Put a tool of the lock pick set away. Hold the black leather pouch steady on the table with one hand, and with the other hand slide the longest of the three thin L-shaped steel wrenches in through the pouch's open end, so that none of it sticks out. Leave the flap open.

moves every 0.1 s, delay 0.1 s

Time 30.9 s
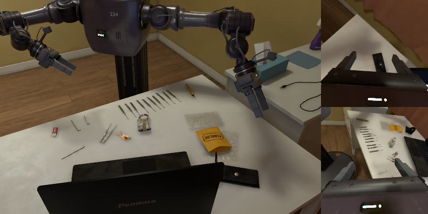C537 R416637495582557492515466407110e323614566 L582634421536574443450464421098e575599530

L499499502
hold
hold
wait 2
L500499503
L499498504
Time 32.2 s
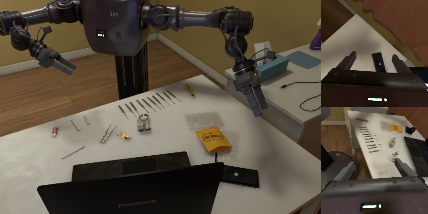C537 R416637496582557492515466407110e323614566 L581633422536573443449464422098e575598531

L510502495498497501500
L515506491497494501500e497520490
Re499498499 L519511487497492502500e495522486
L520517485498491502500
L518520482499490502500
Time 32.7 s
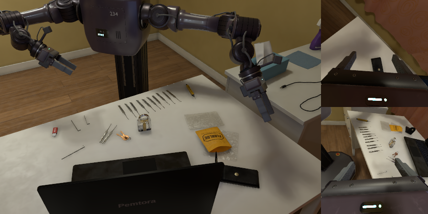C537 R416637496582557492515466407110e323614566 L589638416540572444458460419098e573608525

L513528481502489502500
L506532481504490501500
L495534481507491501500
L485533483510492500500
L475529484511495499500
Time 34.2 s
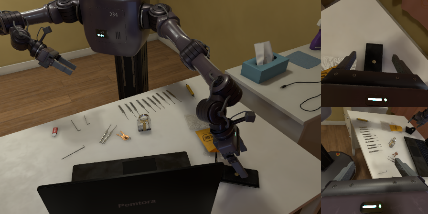C537 R416637496582557492515466407110e323614567 L567664397554583487477500403098e534615486

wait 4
L499498502
hold
hold
hold
L504506500500500500497
L509514499500500500493
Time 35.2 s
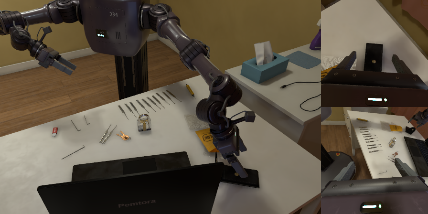C537 R416637496582557492515466407110e323614567 L567665397554583487477500403098e534615486

L512519499
L513519499499500500490
L510517499
L506514500500500500496
L502512501
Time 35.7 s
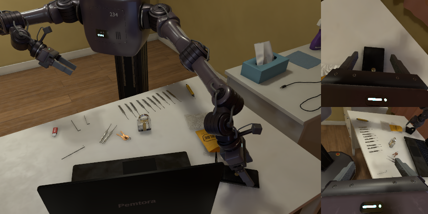C537 R416637496582557492515466407110e323614567 L573676395554583488478500403084e533617486

L500509502
L499505503
hold
hold
L499498502499500500475
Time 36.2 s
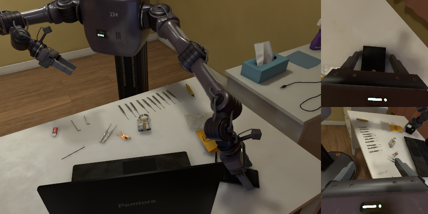C537 R416637496582557492515466407110e323614567 L573679395554583488477500403084e533618486

hold
hold
hold
hold
hold
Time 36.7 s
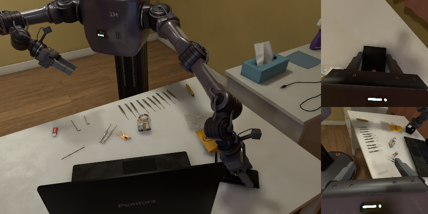C537 R416637496582557492515466407110e323614567 L573679395554583487477500403064e533619487

L499498502
L499494502500500499492
L499490502
L499483502500500500500
L499478502
L499477503
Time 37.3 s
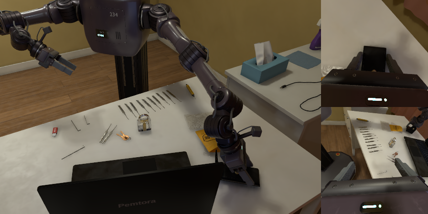C537 R416637495582557492515466407110e323614567 L573674395555583487477500403064e534616486

L499480502
L500488502
hold
hold
L491494498500506500500
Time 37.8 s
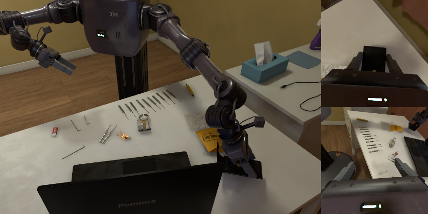C537 R416637496582557492515466407110e323614567 L573667395555583487477500403064e534614486

L482489494500514500500
L474486492500521500500
L468486491500527500500
L462486492500530501500
L459488496500530501500
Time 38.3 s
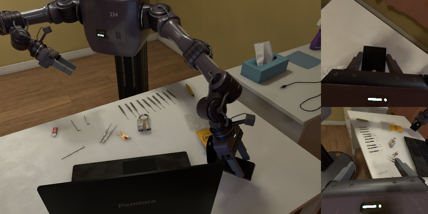C537 R416637496582557492515466407110e323614567 L561662391547583469444500417064e540618490

L456489499500531500500
L454490500500531500500
L452492503501531501500
L449493506501531501500
L448495508500531501500e502511505
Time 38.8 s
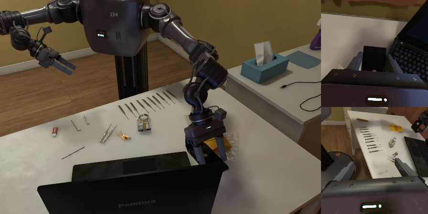C537 R416637496582557492515466407110e323614567 L536657390521583448407500462064e545622494

L447496510500531501500e500509503
L447498513500531500500
L448498515500531500500e503499502
L448500517500532501500e505492501
L449501518500531501500e505488500
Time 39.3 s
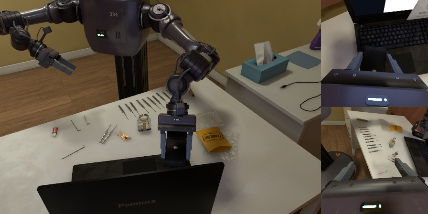C537 R416637496582557492515466407110e323614567 L510656396492583445401501515064e546624496

L451503520500531501500e502489498
L453505522500531500500e498492496
L455507524500531500500e496493495
L458508525500531501500e493497494
L462509526500531501500e490499492
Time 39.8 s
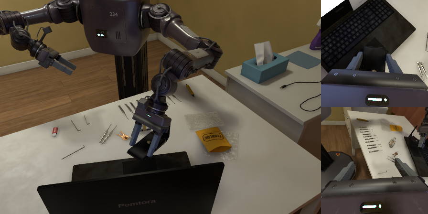C537 R416637496582557492515466407110e323613567 L481659409460583461431500572064e547619495

L465512527501531500500e489496492
L469514528500531500504e490491491
L473516530500529500500e491488491
L480519529500521500500e496496497
L486521526500512500500
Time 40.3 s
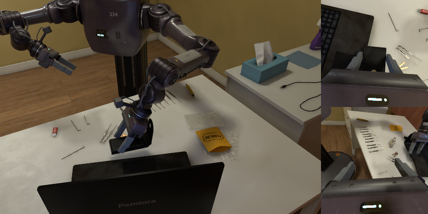C537 R416637495582557492515466407110e323614567 L464667422446583487477500597064e544615492

L492522518
L497519508
L499515503
L500510501500500500516
L500505501
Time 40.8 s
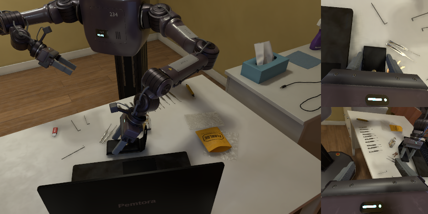C537 R416637496582557492515466407110e323614567 L460678430445583493487500599071e545619493

hold
hold
hold
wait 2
L501499500
hold
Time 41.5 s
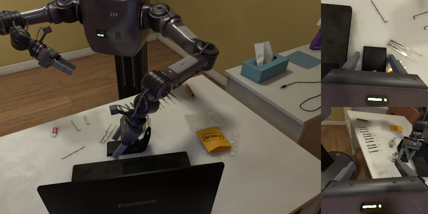C537 R416637496582557492515466407110e323614567 L460679430445583493487500599080e545619493

L501499500
hold
hold
hold
L500491501
L499481501500499500500
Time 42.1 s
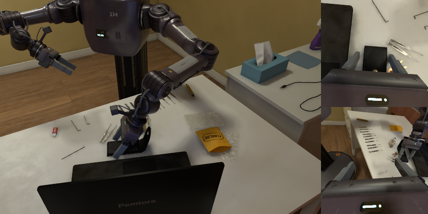C537 R416637496582557492515466407110e323614567 L460679430445583493487500599080e545619493

L494474501499495501500
L487471501498489502489
L475474501497483504500
L464479501497479505466
L458489502497478506500
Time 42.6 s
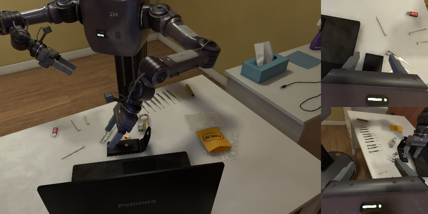C537 R416637496582557492515466407110e323614567 L452665430444580479468502595070e545618493

L456497502496478507500
L461507502496480508500
L467513502497484507500
L478514502498489505500
L487511502499494503500
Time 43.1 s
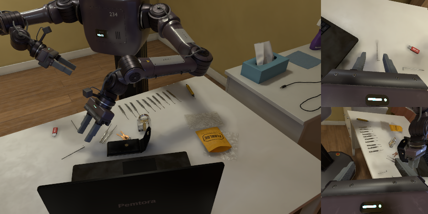C537 R416637496582557492515466407110e323614567 L431667430447572455436500577046e537626491

L495507502
hold
hold
hold
L500500500500500500470
L500503500
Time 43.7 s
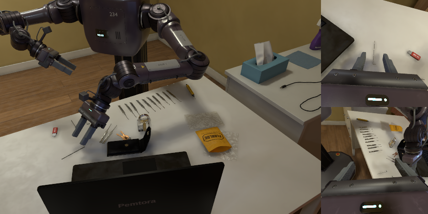C537 R416637496582557492515466407110e323614567 L429670431447571453434500575046e536628491

L500505500
L500505500
L500504500
L501504501
L501504501499501500500
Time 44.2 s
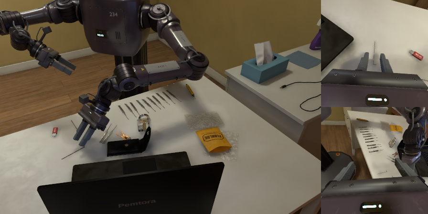C537 R416637496582557492515466407110e323614567 L429673430447571453433500575017e536629491

L500504500
L500505500500500500500
L500506500
L501505500
L501504500
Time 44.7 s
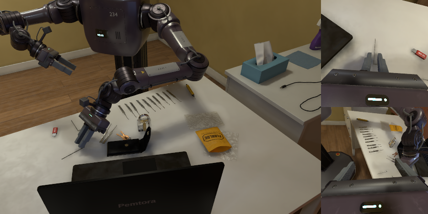C537 R416637496582557492515466407110e323614567 L429676430447571453434500575016e536630491

L500504501
L500504501
L500503501
L501502501
L501502501
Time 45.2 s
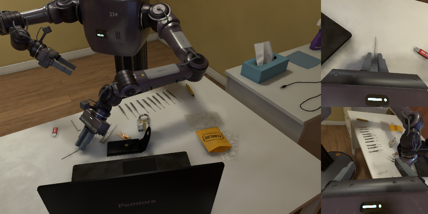C537 R416637496582557492515466407110e323614567 L428678430447571453434500575016e536631492

L500502500
L500502500
L500502501
L500504501
L500500500
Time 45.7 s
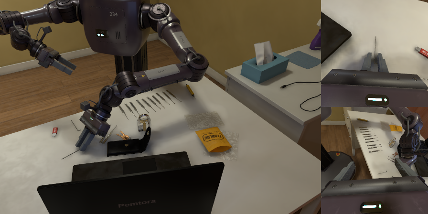C537 R416637496582557492515466407110e323614567 L429679430447570453434500575016e536631492

hold
L500500501
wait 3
L500500501500500500484
hold
hold
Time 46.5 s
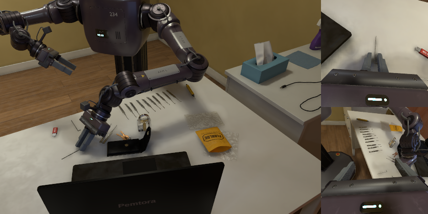C537 R416637496582557492515466407110e323614567 L429679429447570453434500575016e536631492

hold
L501500500500500499500
hold
L501499500
L501495501
